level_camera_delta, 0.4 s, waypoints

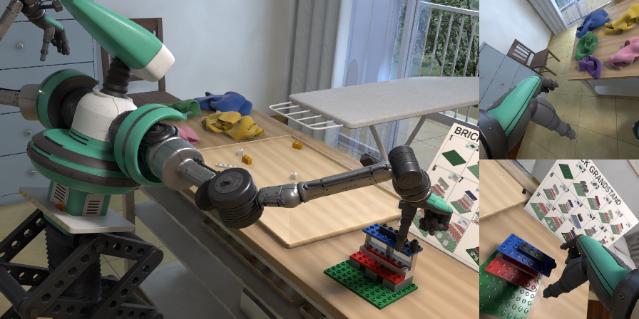R 405 598 1042, 2 100 1, 79 -2 61, 68, tips 15 -11 123, 15 101 125, 6 44 74, -10 40 66, -21 39 59. L -570 430 1816, -2 100 -1, -35 -2 -94, 96, tips 15 12 123, 21 -106 124, 4 -106 125, -13 -107 122, -28 -104 102. Base. Camera 719, 2 39 92, 100 -5 0

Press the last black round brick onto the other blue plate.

R458470547500516501473t500523501i500489500m500500500r500500500l500500500 L500500500 B500500500
